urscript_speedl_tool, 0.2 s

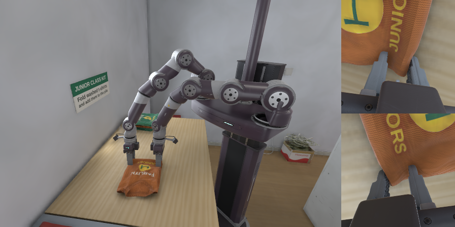R -212 630 748, 0 99 -13, -8 -13 -99, 33. L -53 629 738, -1 99 -15, 9 15 99, 33. Base. Camera 647, 1 40 91, 100 -2 0

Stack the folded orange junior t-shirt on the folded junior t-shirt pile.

speedl(in_tool([0.003, 0.016, 0.005, -0.02, 0.02, 0.00]), a=5) # right
rq_move(182) # right
speedl(in_tool([0.000, -0.017, 0.002, -0.03, -0.01, 0.00]), a=5) # left
rq_move(182) # left
set_base([0.000, 0.000, 0.00])
